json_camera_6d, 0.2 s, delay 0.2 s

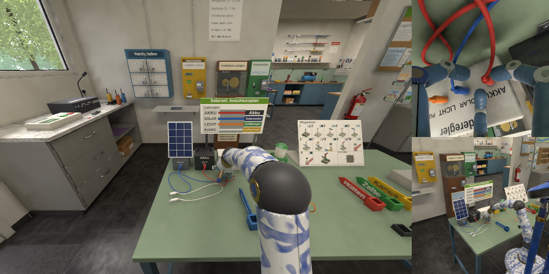R 103 186 800, -1 43 90, -54 -76 36, 30, tips 0 -23 133, 20 11 133, -20 12 133. Base. Camera 1328, 0 -90 -45
{"arm": {"position": [0.103, 0.186, 0.800], "rotation": [-0.843, 0.484, -0.234, -0.538, -0.764, 0.357], "gripper": 0.030, "thumb": [0.000, -0.023, 0.133], "index": [0.020, 0.011, 0.133], "middle": [-0.020, 0.012, 0.133]}, "base": [0.000, 0.000, 0.000]}

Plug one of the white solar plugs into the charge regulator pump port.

{"arm": {"position": [0.084, 0.176, 0.755], "rotation": [-0.735, 0.582, -0.348, -0.677, -0.659, 0.327], "gripper": 0.030, "thumb": [0.000, -0.023, 0.133], "index": [0.020, 0.011, 0.133], "middle": [-0.021, 0.012, 0.133]}, "base": [0.000, 0.000, 0.000]}
